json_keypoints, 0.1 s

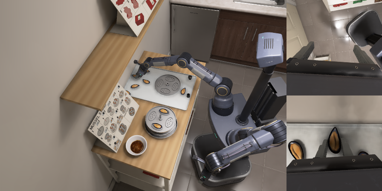R 652 -619 25, 51 -23 -83, -41 -91 0, 36. L 377 343 181, 6 -6 -100, -70 -71 0, 110. Base. Camera 664 682 1503, -2 -59 -81, -98 16 -10
{"right": {"points": [590.5, -591.0, 124.3, 663.2, -593.3, 24.9, 640.2, -644.0, 24.8]}, "left": {"points": [369.1, 349.8, 300.6, 331.3, 296.1, 180.9, 422.4, 388.9, 181.1]}, "base": [0.0, 0.0, 0.000]}

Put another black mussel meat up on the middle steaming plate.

{"right": {"points": [591.2, -590.6, 131.1, 663.3, -594.2, 31.6, 641.5, -642.3, 31.6]}, "left": {"points": [369.1, 350.1, 300.5, 331.3, 296.3, 181.0, 422.3, 389.1, 181.0]}, "base": [-0.1, 0.1, 0.000]}
